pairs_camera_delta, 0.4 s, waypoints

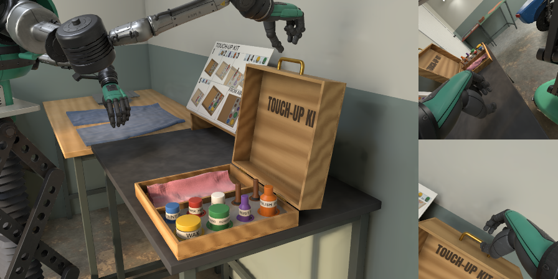R 192 -241 1016, 31 69 66, 75 -60 27, 26, tips 15 26 124, 23 68 126, 6 67 125, -10 40 66, -22 39 60. L -329 -57 1407, 10 98 18, -42 -13 90, 27, tips 15 -26 124, 21 -68 125, 4 -67 125, -13 -68 121, -28 -70 109. Base. Camera 509, -3 -95 -31

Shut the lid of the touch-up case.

R: position x=+19 y=+41 z=+39 rotation rx=+0.0 ry=-0.2 rz=+0.5 grip=-1 thumb thumb_x=+0 thumb_y=+0 thumb_z=+0 index index_x=+0 index_y=+0 index_z=+0 middle middle_x=+0 middle_y=+0 middle_z=-1 ring ring_x=+0 ring_y=+0 ring_z=+0 little little_x=+0 little_y=+0 little_z=+0 | L: position x=+0 y=+0 z=+0 thumb thumb_x=+1 thumb_y=+0 thumb_z=+0 index index_x=+0 index_y=+0 index_z=+0 middle middle_x=+0 middle_y=+0 middle_z=+0 ring ring_x=+0 ring_y=-1 ring_z=+0 | base forward=+0 left=+0 turn_left=+0.0
